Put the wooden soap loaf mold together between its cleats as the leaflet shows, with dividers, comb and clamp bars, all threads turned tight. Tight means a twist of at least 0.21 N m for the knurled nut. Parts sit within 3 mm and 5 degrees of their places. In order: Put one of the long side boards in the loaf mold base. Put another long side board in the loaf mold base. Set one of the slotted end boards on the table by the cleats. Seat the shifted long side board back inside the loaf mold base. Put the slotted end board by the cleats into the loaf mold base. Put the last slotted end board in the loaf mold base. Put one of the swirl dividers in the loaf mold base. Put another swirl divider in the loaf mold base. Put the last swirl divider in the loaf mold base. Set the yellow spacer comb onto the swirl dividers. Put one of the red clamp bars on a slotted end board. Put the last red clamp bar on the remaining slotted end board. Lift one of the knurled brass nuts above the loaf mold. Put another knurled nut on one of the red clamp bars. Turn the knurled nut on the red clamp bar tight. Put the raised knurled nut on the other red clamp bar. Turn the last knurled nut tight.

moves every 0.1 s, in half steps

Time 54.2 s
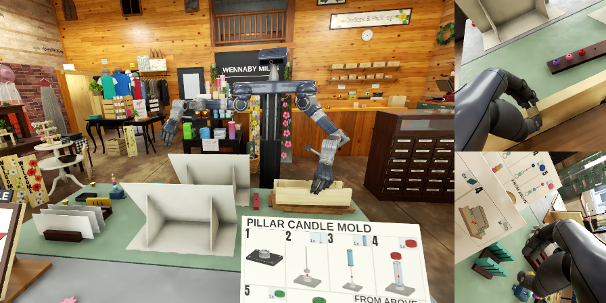C518 R414576529466594499500500400024t515527624i524566625m507566625r490541566l479540559e448532631 L596624475466594502518505598012t515468624i524440625m506442625r490457556l478458550e665584563

L503502503
L503504503
L501504501
L499502501t501490497i499504499
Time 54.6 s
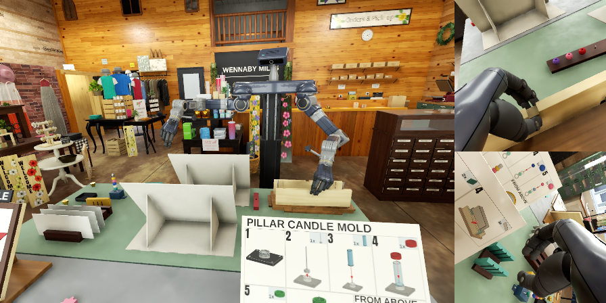C518 R414576529466594499500500400024t515527624i524566625m507566625r490541566l479540559e448532631 L595625475466594502518505598012t515468624i524440625m506442625r490457556l478458550e665585563

L497500503
L501500501500500503500
L504502502500500506500
L507504502
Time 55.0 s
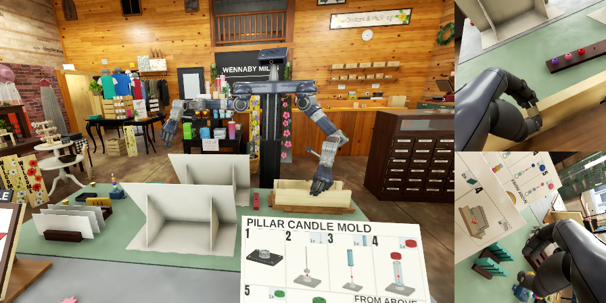C518 R414576529466594499500500400024t515527624i524566625m507566625r490541566l479540559e448532631 L595626475464593502518505598012t515468624i523441625m506442625r490457556l478458550e665585564

hold
L503500503
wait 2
Lt500493498i500502499m500505497
L501500501t500498499i500501500m500502499
Lt500501500i500499500m500499500
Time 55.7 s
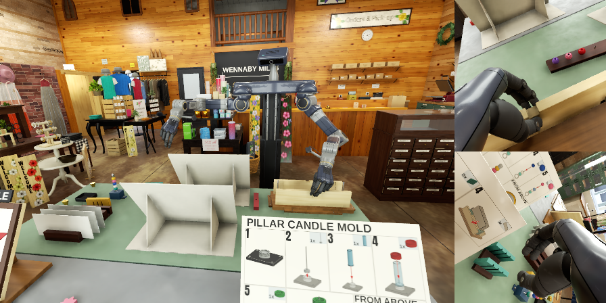C518 R414576529466594499500500400024t515527624i524566625m507566625r490541566l479540559e448532631 L596626475464593501518505598013t515470624i524440625m506442625r490457556l478458550e665586564

Lt500502500i500498500m500498500
Lt500503500i500496500m500496500
Lt500504500i500495500m500495500
Li500495500m500493500r500502503l500502504
Lr500501503l500501503
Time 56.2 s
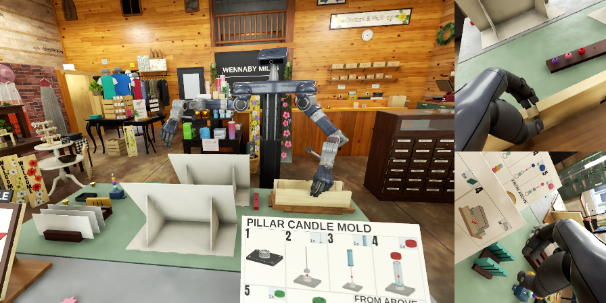C518 R414576529466594499500500400024t515527624i524566625m507566625r490541566l479540559e448532631 L595626475464593502518505598022t515473624i524435625m506436625r490457556l478458551e664586564

Lr500502507l501502506
Lt500499500r500501504l501501502
R501502501 L503496503l501502503
R493518495 L503480503r500500502l501501503
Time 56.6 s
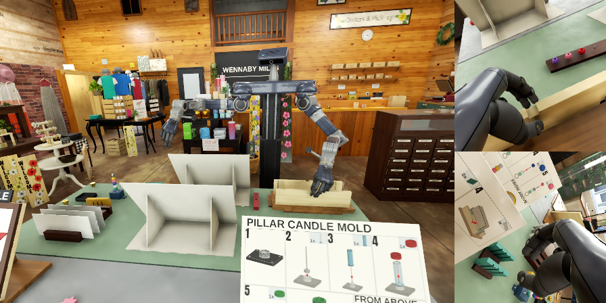C518 R414577529466594499500500400024t515527624i524566625m507566625r490541566l479540559e448532631 L595626475464593502518505598025t515473624i524434625m506433625r490459562l478461556e665586564

R483540491501498501500 L503460503
R474564483 L507442507500502500500r500500502e517478489
R466582477500500500500 L515432516499504499500t500499499i500499500r500501502l500500502e526474493
R460592474 L530436530498506491500t499500500i500500501r500500502
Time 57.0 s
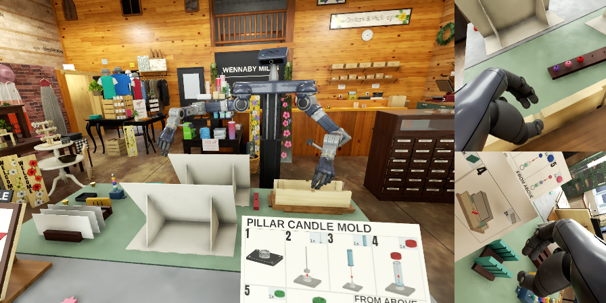C518 R408590525466594500501500400024t515527624i524566625m507566625r490541566l479540559e447540625 L597615476464593501519506598024t515472624i524433625m506433625r490459565l479461559e668582563

R459594476e501552450 L539444543496508484500m500501500
R461592476e504550445 L543452547495508477500t500501500i500501500r500500501
R463586477e508548444 L542460548494508470500
R470570482e509540451 L539464545494510467500
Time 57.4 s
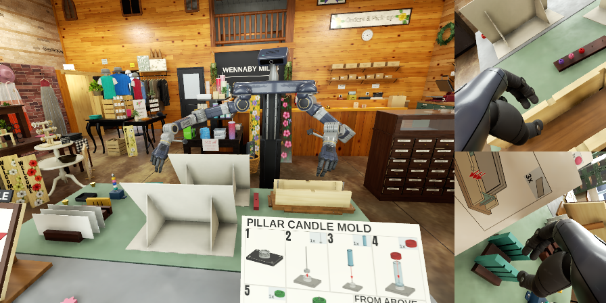C518 R399611519466594500501500400024t515527624i524566625m507566625r490541566l479540559e448551614 L606604486480598499526506596024t515473624i524434625m506434625r490460566l479461560e676577567

R478550485e509526462 L537470543493508466500
R490526493e505516476 L535470541493508466500
L535470541493508466500
L537470543492508464500
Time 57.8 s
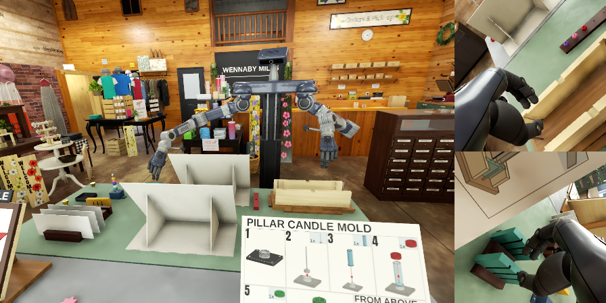C518 R396618517466594500501500400024t515527624i524566625m507566625r490541566l479540559e449555609 L615598494506600494533504594024t515473624i524434625m506434625r490460566l479461560e681570567

L538470544492508464500
L541468547493508471500
R501498501 L542466548495508477500e530464521
L538470541498508483500
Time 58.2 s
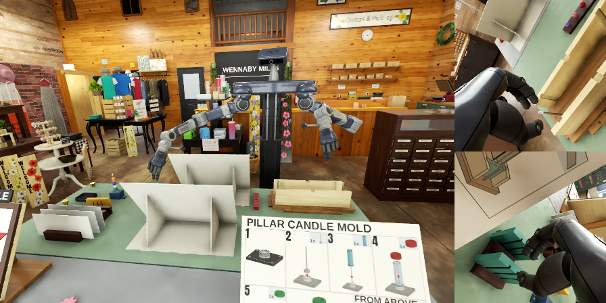C518 R396618517466594500501500400024t515527624i524566625m507566625r490541566l479540559e449555609 L624590504527595487539502592024t515473624i524434625m506434625r490460566l479461560e687563571

L531478531499506490500
L519488518
hold
hold
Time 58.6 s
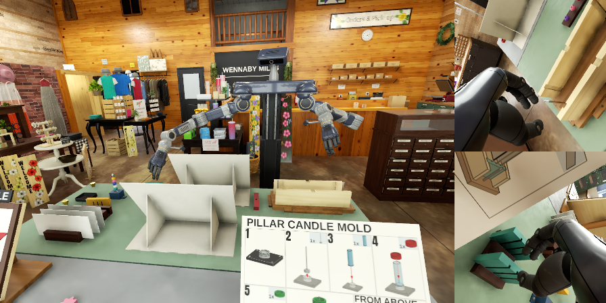C518 R396618517466594500501500400024t515527624i524566625m507566625r490541566l479540559e449555609 L628587508531594485541500591024t515473624i524434625m506434625r490460566l479461560e690560575

hold
hold
hold
R506498503
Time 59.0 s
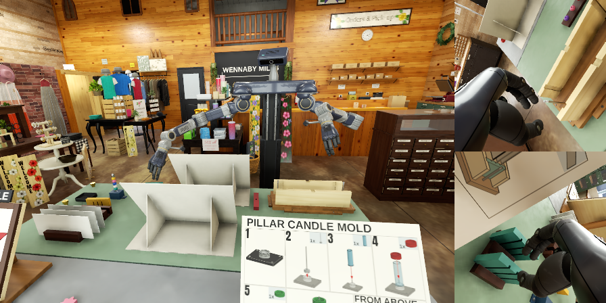C518 R396618517466594500501500400024t515527624i524566625m507566625r490541566l479540559e449555609 L628587508531594486541500591024t515473624i524434625m506434625r490460566l479461560e690560574

hold
R504498502
hold
hold
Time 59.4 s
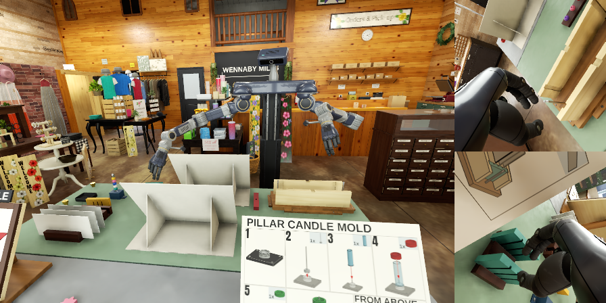C518 R396618517466594500501500400024t515527624i524566625m507566625r490541566l479540559e449555609 L628587508531594486541500591024t515473624i524434625m506434625r490460566l479461560e690560574

R501508501
R501520501
R501528501
R500530503
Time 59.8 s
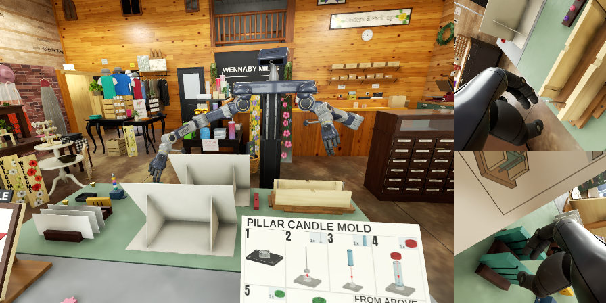C518 R396623517466594500501500400024t515527624i524566625m507566625r490541566l479540559e450557608 L628587508531594486541500591024t515473624i524434625m506434625r490460566l479461560e690560574

R500530503
R500526503
R501520501
R503514500 L503498503
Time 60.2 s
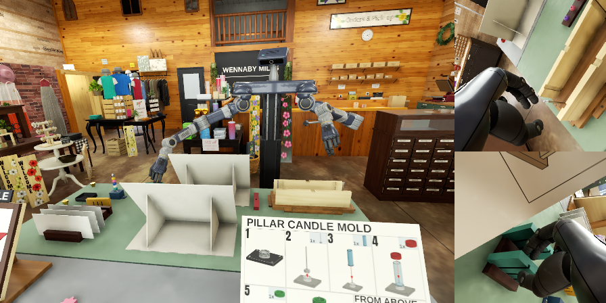C518 R396629517466594500501500400024t515527624i524566625m507566625r490541566l479540559e452561606 L628587508531594486541500591024t515473624i524434625m506434625r490460566l479461560e690560574

hold
hold
R501498504t500503500i500497500m500496500
Rm500495500
Rt500504500i500496500
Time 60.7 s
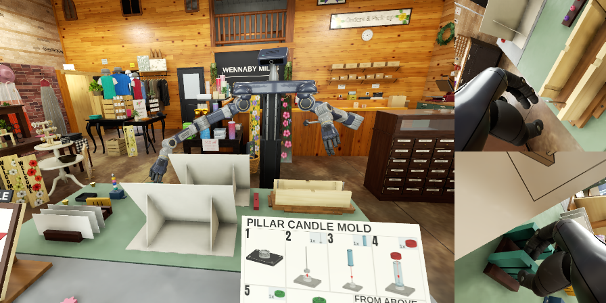C518 R396629517466594500501500400019t515529624i524564625m507564625r490541566l479540559e452562606 L628587508531594486541500591024t515473624i524434625m506434625r490460566l479461560e690560574

Rt500503500i500496500m500495500
Rt500503500m500495500
Rt500503500i500496500m500495500
Rt500503500i500496500m500495500
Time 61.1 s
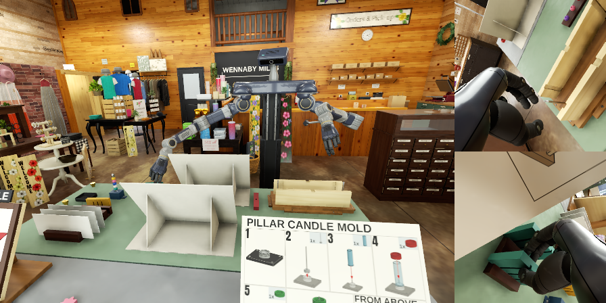C518 R396629517466594500501500400012t515532624i524560625m507559626r490541566l479540559e452562606 L628587508531594486541500591024t515473624i524434625m506434625r490460566l479461560e690560574

Rt500499500i500496500m499500499
Rm499501499
R501498501t500505499i499500500m499497499r500500499
Rt501511497i499498499m500494498r500500497l500500498
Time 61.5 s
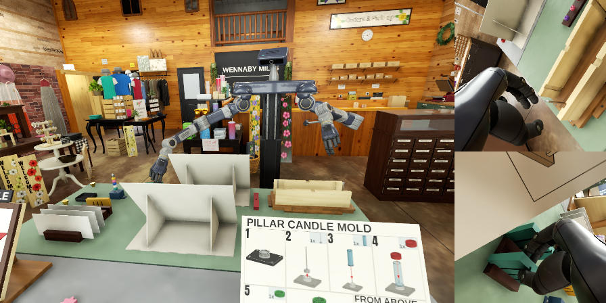C518 R396629517466594500501500400012t515531624i524557625m506558625r490541566l479540559e452562606 L628587508531594486541500591024t515473624i524434625m506434625r490460566l479461560e690560574

hold
Rr500500497l501500497
Ri499497499r500500497
Rl501501498
Rt500508498r500500497l500500498
hold
